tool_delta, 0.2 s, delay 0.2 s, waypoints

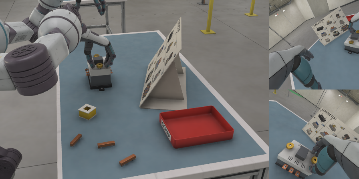R -157 558 1242, 0 100 0, 97 -1 23, 39, tips 21 29 153, 34 88 155, 9 88 154. L -248 437 1654, 0 100 0, -99 0 15, 119, tips 21 14 152, 30 -130 154, 6 -130 154. Base. Camera 676, 0 49 87, 100 0 0

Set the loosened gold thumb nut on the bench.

R498501499500501501501t501499500i500500500m500501500 L501499499500500500500 B500500500
